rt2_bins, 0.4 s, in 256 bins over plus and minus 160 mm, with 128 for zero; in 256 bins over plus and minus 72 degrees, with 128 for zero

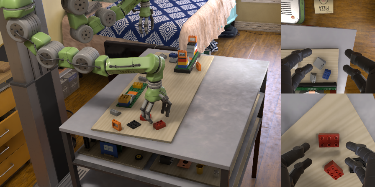R 668 -122 59, 0 -1 -100, -53 -85 1, 71, tips 18 -44 146, 18 43 146, -18 43 146, -18 -43 146. L 292 616 180, 0 0 -100, -4 100 0, 64, tips 19 40 146, 18 -40 146, -18 -41 147, -18 41 147. Base. Camera 1242 -1357 923, -41 78 -48, 90 43 -7

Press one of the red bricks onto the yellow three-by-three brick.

0 128 127 128 128 128 128 111 128 128 128 128 128 128 128 128 128 128 128 128 128 127 129 128 128 128 125 128 128 128 128 128 128 128 128 128 128 128 128 128 128 128
